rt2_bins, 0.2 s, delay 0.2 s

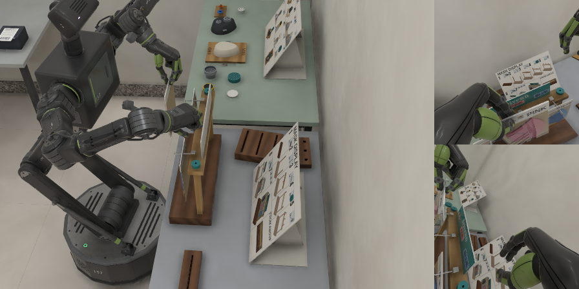R 542 -302 470, 17 30 -94, 47 81 34, 20, tips 15 29 125, 24 64 126, 7 64 125, -10 40 66, -22 39 60. L 404 -85 461, 10 -30 -95, -98 -20 -4, 0, tips 15 -39 124, 23 -52 126, 6 -53 125, -10 -42 56, -22 -42 51. Base. Camera 943 -1341 1508, -21 68 -71, 96 26 -4

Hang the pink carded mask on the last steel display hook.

0 128 128 128 128 128 128 201 128 128 128 128 128 128 128 128 128 128 128 128 128 128 128 126 127 91 128 127 130 255 128 128 128 128 128 128 128 128 128 128 128 128 128 128 128 128 128 128
